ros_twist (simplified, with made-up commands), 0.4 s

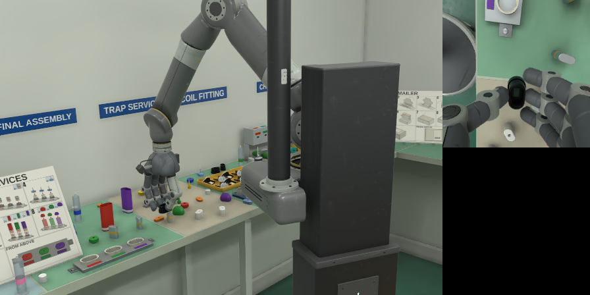R 409 341 896, 2 1 -100, 88 48 2, 18, tips 0 -21 175, 30 17 177, 0 21 178, -30 17 177. Base. Camera -1008 600 1434, 92 -30 -24, -31 -95 -3

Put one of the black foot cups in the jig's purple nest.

twist: {linear: {x: -0.130, y: 0.175, z: -0.030}, angular: {x: 0.01, y: -0.03, z: -0.09}}
gripper: {position: 0.004}
thumb: {thumb_x: 0.000, thumb_y: 0.000, thumb_z: 0.000}
index: {index_x: 0.000, index_y: 0.000, index_z: 0.000}
middle: {middle_x: 0.000, middle_y: 0.000, middle_z: 0.000}
ring: {ring_x: 0.000, ring_y: 0.000, ring_z: 0.000}
cmd_vel: {linear: {x: 0.000, y: 0.000}, angular: {z: 0.000}}
